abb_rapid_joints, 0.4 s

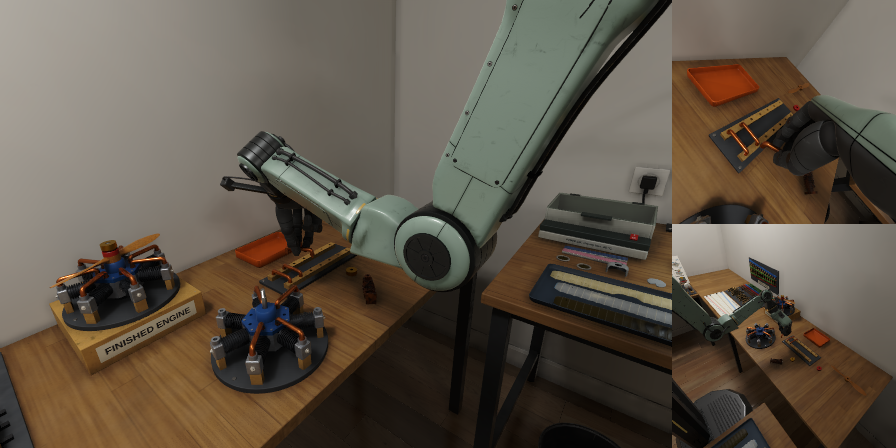R joints -1 14 95 -35 -95 65, 609 -101 129, 0 0 -100, 32 -95 0, 3, tips 19 44 149, 31 65 150, 8 66 150, -13 50 69. Torso joints 734. Base. Camera 51 380 475, 62 -68 -38, -75 -66 -5
MoveAbsJ [-1.1,14.0,94.9,-35.2,-94.8,65.0], vmax, fine, tool0;
g_MoveTo 2.9;
Set_thumb [19.3,43.8,148.6];
Set_index [31.1,65.3,150.3];
Set_middle [8.4,66.4,149.7];
Set_ring [-13.4,50.0,69.2];
Set_torso [734.4];
Set_base [0.0,0.0,0.0];

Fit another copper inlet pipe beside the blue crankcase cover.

MoveAbsJ [-9.5,-1.8,114.5,-30.8,-90.9,51.9], vmax, fine, tool0;
g_MoveTo 0.0;
Set_thumb [21.5,64.3,140.8];
Set_index [29.0,55.0,146.3];
Set_middle [7.4,56.9,145.3];
Set_ring [-13.3,50.6,67.9];
Set_base [-0.1,0.0,0.0];
